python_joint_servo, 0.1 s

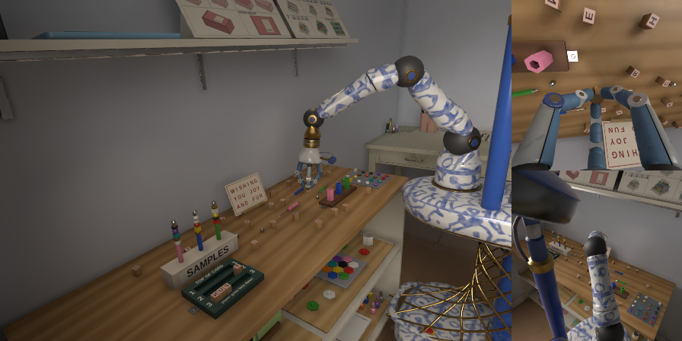R joints -55 37 -24 88 21 53 -37, 482 344 101, 7 11 -99, 49 86 13, 15, tips 0 -14 145, 14 7 146, -15 7 146. Torso joints 475. Base. Camera -125 1268 546, 65 -69 -32, -75 -66 -9
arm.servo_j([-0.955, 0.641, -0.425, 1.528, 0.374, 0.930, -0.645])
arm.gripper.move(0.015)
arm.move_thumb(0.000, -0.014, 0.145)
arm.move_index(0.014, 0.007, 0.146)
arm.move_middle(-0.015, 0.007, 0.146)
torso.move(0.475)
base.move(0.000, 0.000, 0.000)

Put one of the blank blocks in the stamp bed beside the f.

arm.servo_j([-0.955, 0.642, -0.425, 1.527, 0.374, 0.931, -0.644])
arm.gripper.move(0.000)
arm.move_thumb(0.000, -0.011, 0.144)
arm.move_index(0.003, 0.004, 0.141)
arm.move_middle(-0.005, 0.004, 0.141)
base.move(0.000, 0.012, 0.000)
